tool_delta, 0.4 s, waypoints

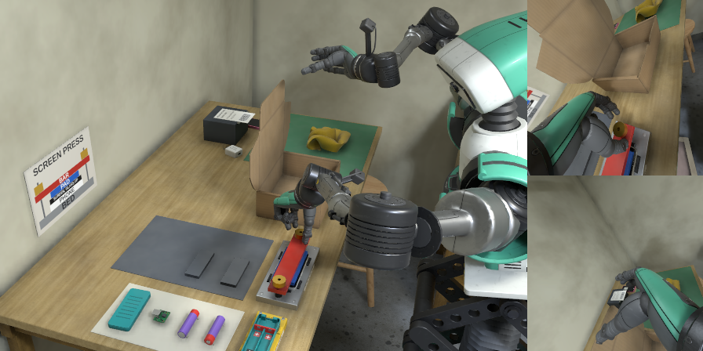R 127 467 1347, -92 30 27, 27 -4 96, 96, tips 15 -12 123, 21 106 124, 4 106 125, -13 107 122, -28 104 102. L 95 769 1057, 1 100 -1, 44 -1 -90, 47, tips 15 -14 125, 23 -76 126, 6 -76 125, -10 -40 66, -21 -39 60. Base. Camera 826, 1 51 86, 100 -2 0

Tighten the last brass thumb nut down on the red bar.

R500501500 L501501499500500495496t499497500i500500500m500500500r500500500l501500499
